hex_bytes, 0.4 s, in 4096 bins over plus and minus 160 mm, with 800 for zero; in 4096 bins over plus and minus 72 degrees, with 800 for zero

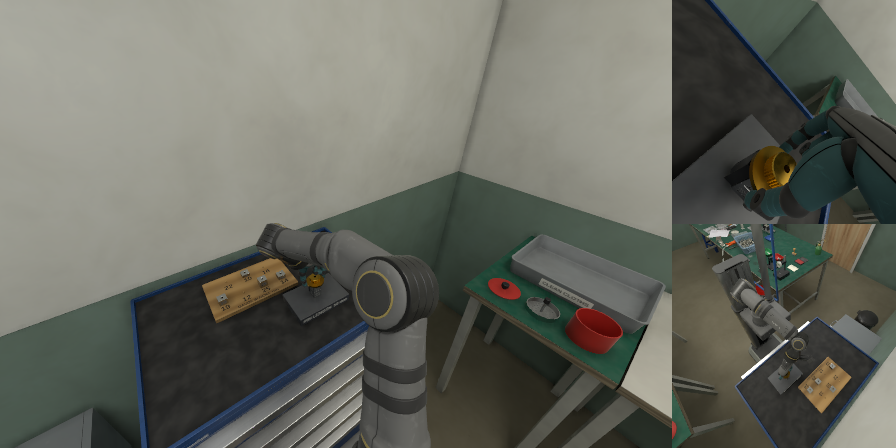R -59 521 543, -1 100 1, 78 0 63, 31, tips 18 10 105, 13 68 106, 5 38 52. Base. Camera 605, 0 53 85, 100 0 0

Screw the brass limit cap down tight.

80A7F280A80E8083797987DF79D8017FD8588008007FE84B800800800
